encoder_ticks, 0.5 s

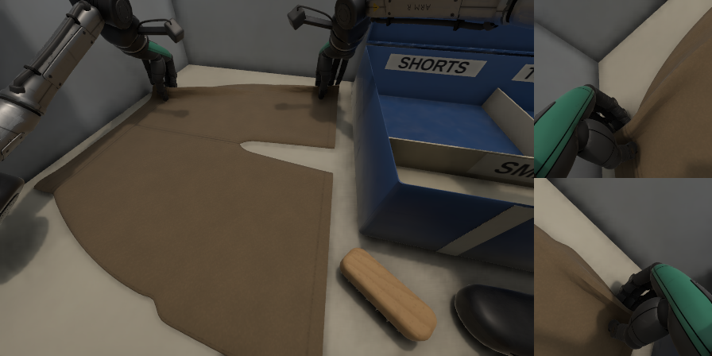R joints 138 16 -123 52 -82 53 -137, 818 -145 16, 0 1 -100, 100 -10 0, 25, tips 15 24 124, 21 64 125, 4 64 125, -12 63 122, -28 63 109. L joints 101 28 -44 60 40 -77 12, 809 264 17, 3 13 -99, -100 6 -2, 23, tips 15 -25 125, 21 -63 126, 4 -64 125, -12 -63 122, -28 -62 109. Torso joints 34. Base. Head 0 22. Camera 288 0 265, 65 0 -76, 0 -100 0
3615,2234,647,2638,1120,2649,485,25,15,24,124,21,64,125,4,64,125,-12,63,122,-28,63,109,3196,2362,1545,2729,2505,1166,2181,23,15,-25,125,21,-63,126,4,-64,125,-12,-63,122,-28,-62,109,34,0,0,2048,2049,2300

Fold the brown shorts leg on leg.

3616,2253,663,2673,1086,2654,510,10,15,30,124,21,57,125,4,54,125,-12,52,122,-28,53,109,3182,2377,1548,2759,2506,1159,2190,2,15,-36,125,21,-49,126,4,-54,126,-12,-54,122,-27,-52,109,34,0,0,2048,2049,2300
